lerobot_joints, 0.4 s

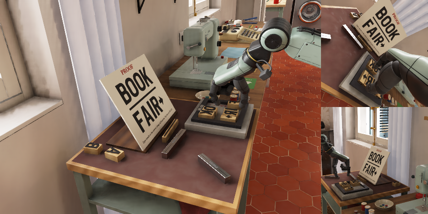R joints 11 6 104 -15 -74 -4, 585 -150 101, -10 -27 -96, 97 -23 -3, 38, tips 20 17 149, 20 95 150, 8 52 89, -13 48 80. Torso joints 740. Base. Camera 632 657 484, 20 -88 -44, -98 -19 -6
{"j1.pos": 11.0, "j2.pos": 5.5, "j3.pos": 103.9, "j4.pos": -15.1, "j5.pos": -74.2, "j6.pos": -4.2, "grip.pos": 33, "thumb_x.pos": 19.5, "thumb_y.pos": 16.7, "thumb_z.pos": 149.1, "index_x.pos": 19.5, "index_y.pos": 95.0, "index_z.pos": 150.0, "middle_x.pos": 8.3, "middle_y.pos": 52.4, "middle_z.pos": 89.2, "ring_x.pos": -13.3, "ring_y.pos": 48.2, "ring_z.pos": 79.6, "t1.pos": 740.0, "forward.pos": 0.0, "left.pos": 0.0, "turn_left.pos": 0.0}

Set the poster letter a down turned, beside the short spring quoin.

{"j1.pos": 11.0, "j2.pos": 5.8, "j3.pos": 104.5, "j4.pos": -15.0, "j5.pos": -75.2, "j6.pos": -4.4, "grip.pos": 33, "thumb_x.pos": 20.0, "thumb_y.pos": 16.5, "thumb_z.pos": 149.0, "index_x.pos": 19.5, "index_y.pos": 95.1, "index_z.pos": 150.0, "middle_x.pos": 8.3, "middle_y.pos": 52.4, "middle_z.pos": 89.4, "ring_x.pos": -13.3, "ring_y.pos": 48.3, "ring_z.pos": 79.9, "t1.pos": 740.0, "forward.pos": 0.0, "left.pos": 0.0, "turn_left.pos": 0.0}
